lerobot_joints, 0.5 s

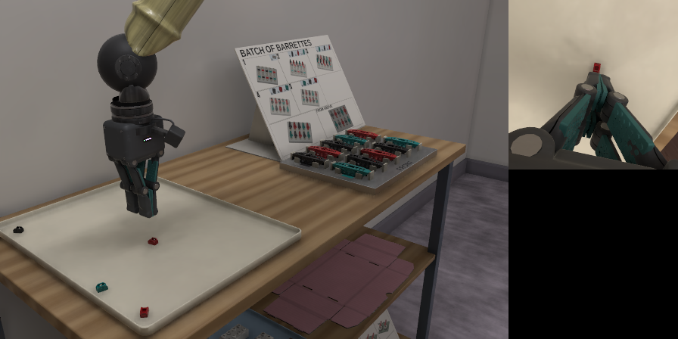R joints 128 -1 29 98 -37 -39 50, 732 37 72, 0 0 -100, 1 100 0, 0. Torso joints 597. Base. Camera 157 535 411, 53 -77 -35, -82 -57 -1
{"j1.pos": 127.6, "j2.pos": -0.9, "j3.pos": 29.1, "j4.pos": 97.9, "j5.pos": -36.8, "j6.pos": -39.2, "j7.pos": 50.1, "grip.pos": 0, "t1.pos": 597.3, "forward.pos": 0.0, "left.pos": 0.0, "turn_left.pos": 0.0}

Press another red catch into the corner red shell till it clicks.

{"j1.pos": 124.8, "j2.pos": -1.6, "j3.pos": 28.5, "j4.pos": 97.9, "j5.pos": -39.4, "j6.pos": -36.7, "j7.pos": 46.0, "grip.pos": 17, "t1.pos": 597.3, "forward.pos": 0.0, "left.pos": 0.0, "turn_left.pos": 0.0}
